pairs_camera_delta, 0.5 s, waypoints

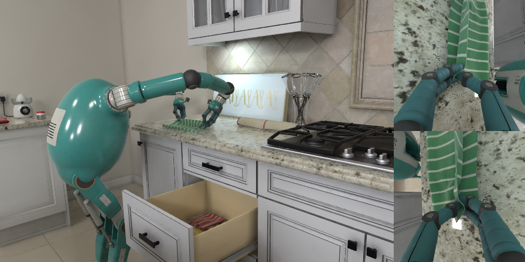R 44 -39 1783, -54 83 13, 67 33 67, 0, tips 0 -1 144, 12 3 147, -12 3 146. L -109 -72 1973, 3 85 -52, -66 -37 -65, 0, tips 0 0 143, 12 -2 145, -12 -7 145. Base. Camera 1242, -3 -98 -19

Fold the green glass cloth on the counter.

R: position x=+6 y=-1 z=+5 rotation rx=-1.8 ry=-0.4 rz=+2.3 thumb thumb_x=+0 thumb_y=+24 thumb_z=-16 index index_x=+0 index_y=-22 index_z=-13 middle middle_x=+0 middle_y=-21 middle_z=-13 | L: position x=+6 y=-1 z=+5 rotation rx=-1.6 ry=-0.3 rz=+2.0 thumb thumb_x=+0 thumb_y=-20 thumb_z=-14 index index_x=+0 index_y=+17 index_z=-10 middle middle_x=+0 middle_y=+17 middle_z=-9 | base forward=+0 left=+0 turn_left=+0.0
